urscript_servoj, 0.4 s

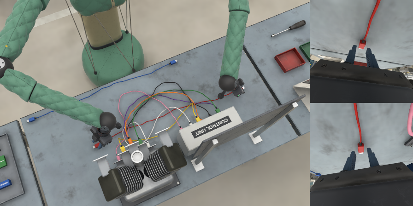R joints 101 39 -120 92 -104 83 -51, 878 -321 913, 13 -43 -89, 96 28 0, 34. L joints 99 44 -120 81 71 -88 128, 902 495 914, 1 58 -82, -100 2 0, 30. Torso joints 679. Base. Camera 1294 -197 2401, -31 15 -94, 41 91 1
servoj([1.7640, 0.6764, -2.0891, 1.6002, -1.8231, 1.4434, -0.8937]) # right
rq_move(175) # right
servoj([1.7277, 0.7743, -2.0895, 1.4159, 1.2375, -1.5411, 2.2425]) # left
rq_move(186) # left
set_torso([0.679])
set_base([0.000, 0.000, 0.0000])

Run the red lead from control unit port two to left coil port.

servoj([1.7457, 0.6733, -2.0926, 1.5937, -1.8346, 1.4312, -0.8868]) # right
servoj([1.7061, 0.7727, -2.0870, 1.4102, 1.2259, -1.5275, 2.2510]) # left
set_base([0.000, 0.000, 0.0001])
